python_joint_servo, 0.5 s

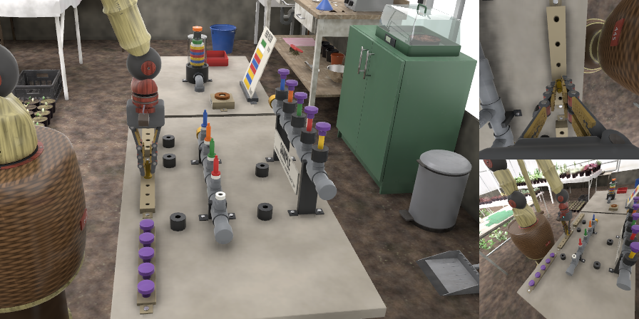R joints -22 -4 45 119 0 20 -74, 346 128 48, -1 0 -100, -100 -10 1, 11. Torso joints 249. Camera 505 -1079 697, 6 89 -46, 100 -5 4
arm.servo_j([-0.381, -0.066, 0.790, 2.080, 0.005, 0.347, -1.292])
arm.gripper.move(0.011)
torso.move(0.249)

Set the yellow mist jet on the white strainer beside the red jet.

arm.servo_j([-0.385, -0.079, 0.785, 2.088, -0.002, 0.349, -1.283])
arm.gripper.move(0.006)
